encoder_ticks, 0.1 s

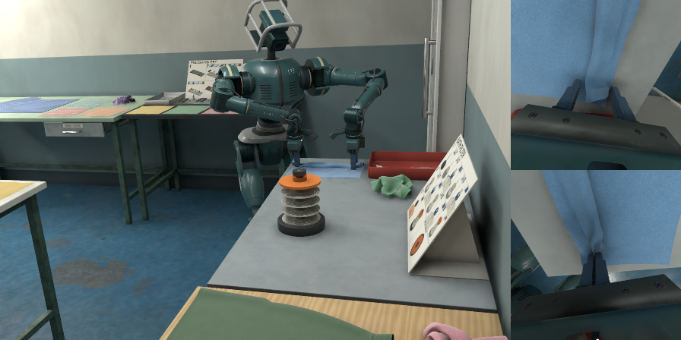R joints 90 19 -108 100 96 -70 19, 383 -15 17, -13 8 -99, 85 -50 -15, 2. L joints 92 33 -110 84 96 -78 -72, 494 195 18, -11 7 -99, -85 51 13, 54. Torso joints 325. Base. Camera 2468 -714 712, -92 23 -31, 26 96 -6
3071,2261,823,3184,3136,1257,2262,2,3089,2428,796,3002,3139,1157,1228,54,325,0,0,2048

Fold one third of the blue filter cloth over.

3069,2261,820,3182,3133,1258,2263,3,3086,2422,797,2993,3139,1157,1225,47,324,0,0,2048
